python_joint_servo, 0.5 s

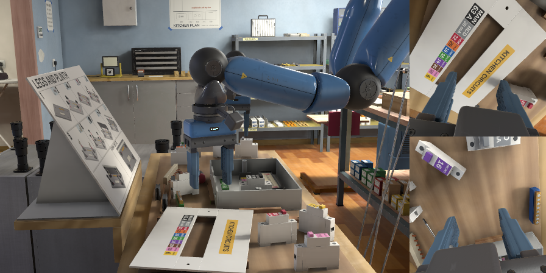R joints 7 9 103 1 -112 88, 481 -262 121, 0 1 -100, -100 9 0, 59. L joints 11 30 76 0 -106 -84, 598 315 141, 0 0 -100, -96 -29 0, 59. Torso joints 806. Base. Camera 652 1203 414, -5 -98 -20, -100 5 -1
right.servo_j([0.120, 0.163, 1.796, 0.012, -1.957, 1.542])
right.gripper.move(0.059)
left.servo_j([0.190, 0.521, 1.322, 0.000, -1.847, -1.470])
left.gripper.move(0.059)
torso.move(0.806)
base.move(0.000, 0.000, 0.000)

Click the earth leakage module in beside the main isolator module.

right.servo_j([0.375, 0.105, 1.849, -0.002, -1.957, 1.343])
left.servo_j([0.191, 0.522, 1.321, 0.000, -1.846, -1.470])
